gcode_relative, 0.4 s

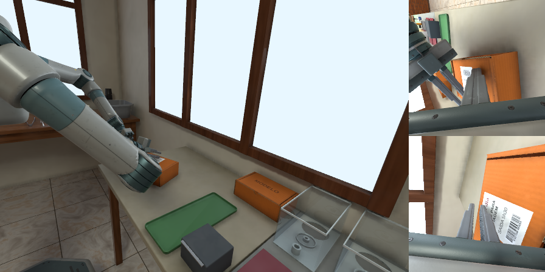R 634 -35 104, 85 25 -47, -45 -13 -88, 13. L 533 15 91, 7 -81 -58, -15 57 -81, 0. Base. Camera 72 -896 556, 70 64 -31, 69 -72 7

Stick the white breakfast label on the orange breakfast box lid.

T1 G91 G1 X-14.6 Y-4.5 Z-3.9
T2 G91 G1 X-0.1 Y0.2 Z0.1
